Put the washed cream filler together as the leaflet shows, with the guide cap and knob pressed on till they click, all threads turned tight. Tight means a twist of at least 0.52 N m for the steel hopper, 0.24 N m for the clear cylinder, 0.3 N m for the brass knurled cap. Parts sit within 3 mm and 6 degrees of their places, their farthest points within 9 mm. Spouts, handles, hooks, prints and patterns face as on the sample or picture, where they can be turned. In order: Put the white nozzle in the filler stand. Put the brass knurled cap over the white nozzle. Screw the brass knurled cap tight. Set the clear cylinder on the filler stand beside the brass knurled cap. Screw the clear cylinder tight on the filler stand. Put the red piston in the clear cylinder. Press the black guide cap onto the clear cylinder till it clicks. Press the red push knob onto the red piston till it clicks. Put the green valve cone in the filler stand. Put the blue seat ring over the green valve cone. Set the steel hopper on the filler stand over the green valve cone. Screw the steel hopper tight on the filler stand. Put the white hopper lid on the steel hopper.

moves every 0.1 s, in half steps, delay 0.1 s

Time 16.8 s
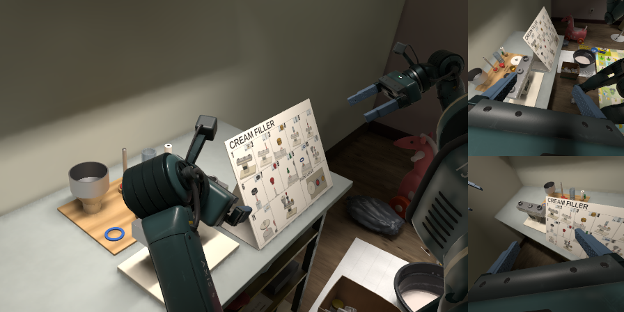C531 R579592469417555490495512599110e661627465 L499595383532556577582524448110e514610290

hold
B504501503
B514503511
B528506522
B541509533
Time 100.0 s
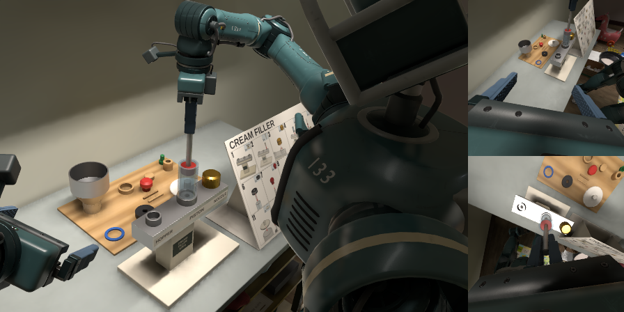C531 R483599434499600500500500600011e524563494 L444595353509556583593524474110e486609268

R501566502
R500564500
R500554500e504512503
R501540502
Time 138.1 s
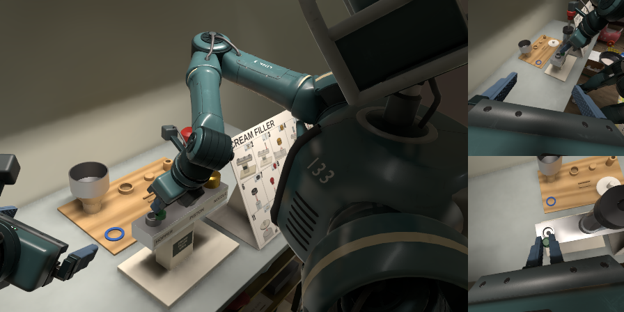C531 R471628410458585532561500580013e490567466 L444595353509556583593524474110e486609268

hold
hold
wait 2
R489502510501500502500
R481506520
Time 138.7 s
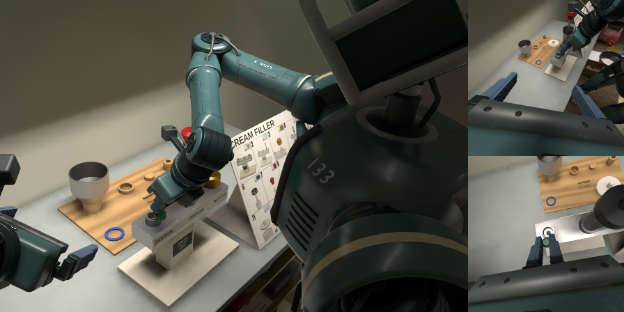C531 R470628411458585532561500580013e491567467 L444595353509556583593524474110e486609268

R480510523
R484514518
R492518511
R497520504
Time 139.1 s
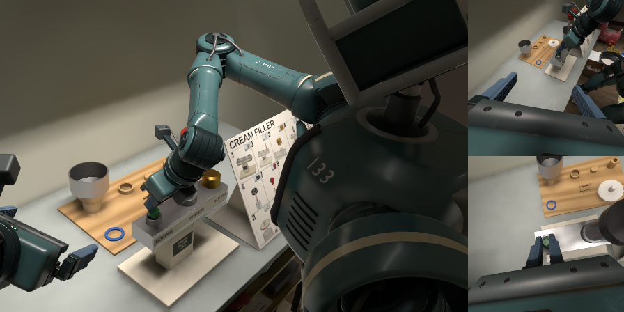C531 R467631414457585532561500580013e493569470 L444595353509556583593524474110e486609268

R500522500
R500520500
R500512500
hold
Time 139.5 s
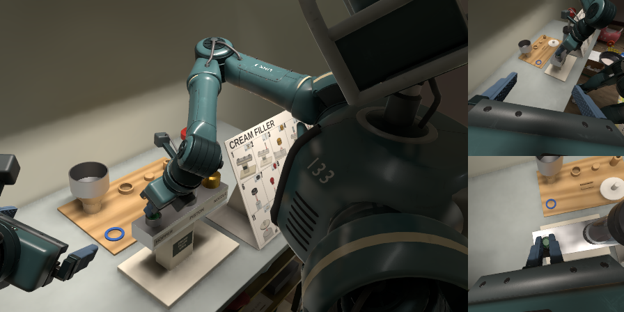C531 R467635415457585532561500580013e492571470 L444595353509556583593524474110e486609268

hold
hold
R500500500500500500514
hold
hold
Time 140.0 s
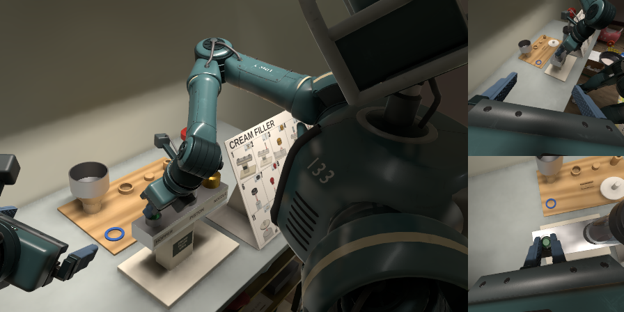C531 R467635415457585532561500580027e492571470 L444595353509556583593524474110e486609268

hold
R500492500
R500476500
R498452501
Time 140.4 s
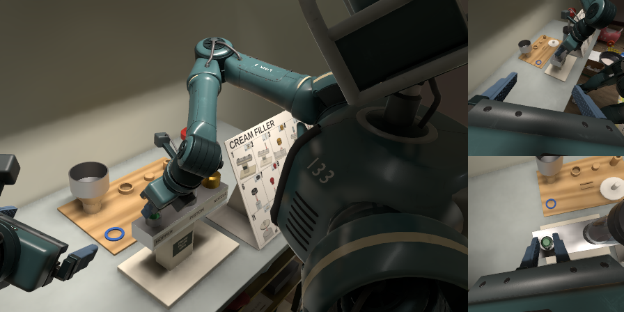C531 R467633414457585532561500580027e493570470 L444595353509556583593524474110e486609268

R496428502e511452504
R493412508500502500500
R484406517499504498500
R472420529498506496500
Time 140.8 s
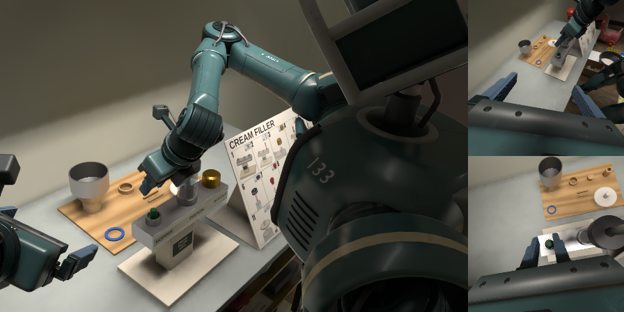C531 R465616416458585532561500579027e496560473 L444595353509556583593524474110e486609268

R460444541498508496500
R448478554498508496540
R437508563496510497540
R433534569496510497536
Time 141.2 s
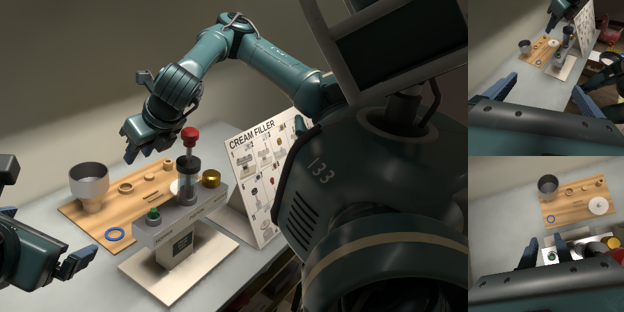C531 R454609427463587533566500575042e502560479 L444595353509556583593524474110e486609268

R433554569496510497500
R439572562496512497500
R446586554496512497500e497534504
R455596546496512497500
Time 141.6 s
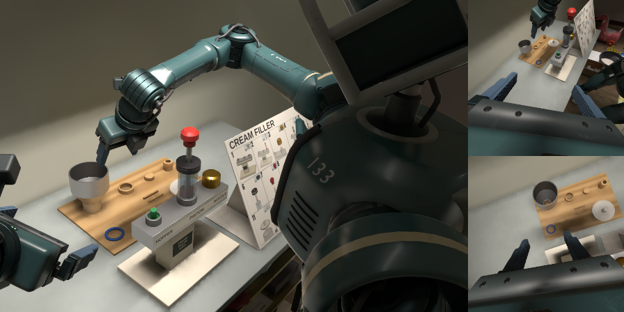C531 R441623440468589533572500569069e503567481 L444595353509556583593524474110e486609268

R464602537496512497500
R473610528496510495500
R479612521496510495500
R485612516496510497500
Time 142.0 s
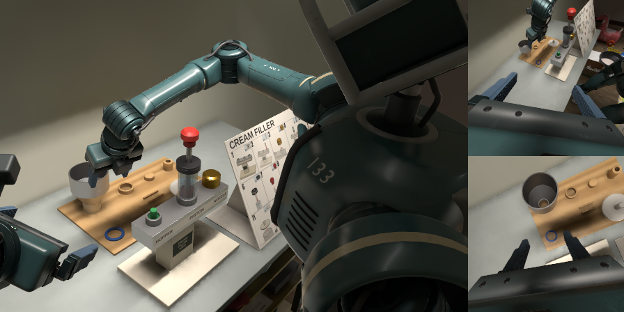C531 R435645447474591533578500563069e501577480 L444595353509556583593524474110e486609268

R490616511495510498500e483552479
R493610508495510498500e485546478
R495596504497508499500
R498576501497504499500
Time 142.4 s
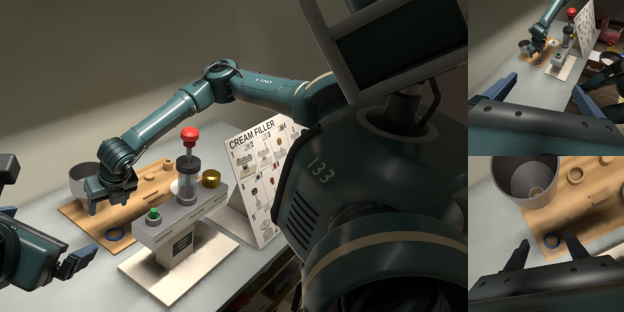C531 R433668449478592532582500557069e497587475 L444595353509556583593524474110e486609268

R500554500498504501500
R502530499
R502512499500500500500
hold
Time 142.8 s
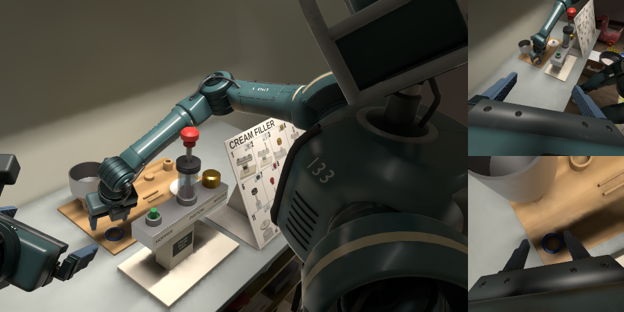C531 R433676449479593531584500555069e497592473 L444595353509556583593524474110e486609268

hold
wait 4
R506508499500500500497
R511516499500500500496
R514524498
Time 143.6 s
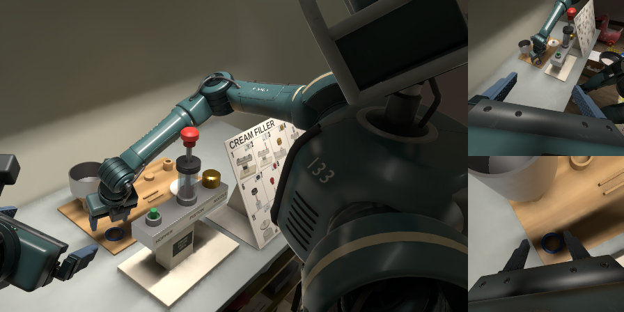C531 R434677448479593531583500555065e497592473 L444595353509556583593524474110e486609268

R512526497500500500497
R508524498
R502518499500500500497
R500510500
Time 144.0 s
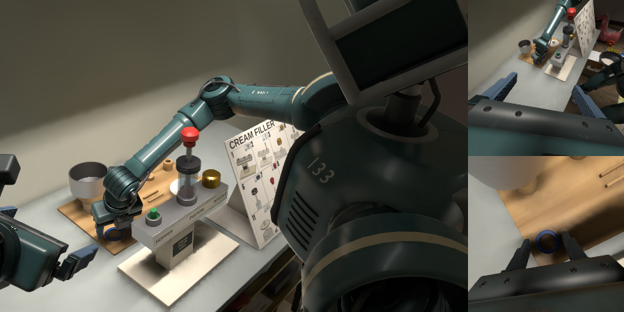C531 R436682448479593531583500555059e497595473 L444595353509556583593524474110e486609268

R500504500500500500497
R500500500
R500500500500500500497
hold
